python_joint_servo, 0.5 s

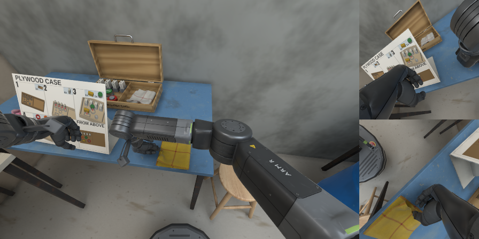R joints 76 -13 -87 69 55 -95 -9, 436 104 33, 19 -71 -68, 18 71 -68, 16, tips 15 31 124, 21 62 125, 4 62 125, -13 62 122, -28 64 109. L joints 91 91 -81 137 64 -71 55, 378 344 176, 0 0 -100, -100 -8 0, 17, tips 15 -31 124, 21 -63 125, 4 -62 125, -13 -63 122, -28 -65 109. Torso joints 252. Base. Head 0 42. Camera 113 4 561, 69 0 -72, 0 -100 0
right.servo_j([1.325, -0.224, -1.522, 1.206, 0.954, -1.666, -0.151])
right.gripper.move(0.016)
right.move_thumb(0.015, 0.031, 0.124)
right.move_index(0.021, 0.062, 0.125)
right.move_middle(0.004, 0.062, 0.125)
right.move_ring(-0.013, 0.062, 0.122)
right.move_little(-0.028, 0.064, 0.109)
left.servo_j([1.589, 1.580, -1.414, 2.386, 1.123, -1.244, 0.958])
left.gripper.move(0.017)
left.move_thumb(0.015, -0.031, 0.124)
left.move_index(0.021, -0.063, 0.125)
left.move_middle(0.004, -0.062, 0.125)
left.move_ring(-0.013, -0.063, 0.122)
left.move_little(-0.028, -0.065, 0.109)
torso.move(0.252)
base.move(0.000, 0.000, 0.000)
head.move(-0.001, 0.732)

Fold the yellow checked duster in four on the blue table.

right.servo_j([1.338, -0.062, -1.469, 1.597, 0.914, -1.597, 0.140])
right.move_index(0.021, 0.061, 0.125)
right.move_ring(-0.013, 0.063, 0.122)
right.move_little(-0.028, 0.064, 0.110)
left.move_middle(0.004, -0.063, 0.125)
left.move_little(-0.028, -0.064, 0.109)
head.move(-0.002, 0.733)
